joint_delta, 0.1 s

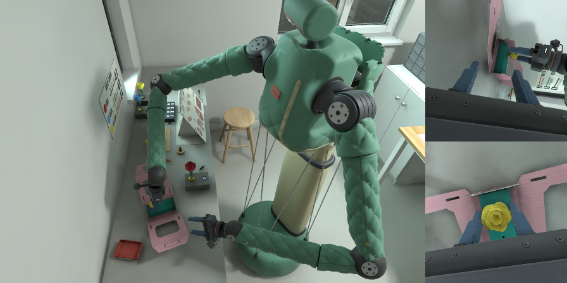R joints 63 40 -96 100 51 -69 79, 739 -159 63, 21 -4 -98, -17 -99 0, 48. L joints 13 42 -54 110 23 -13 82, 631 48 74, 60 -73 -33, -7 -46 88, 60. Torso joints 913. Base. Camera 883 675 1244, -36 -62 -69, -86 51 -1

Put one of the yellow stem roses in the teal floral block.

R501497491493498510502496 L500500500501500499500500 B500500500
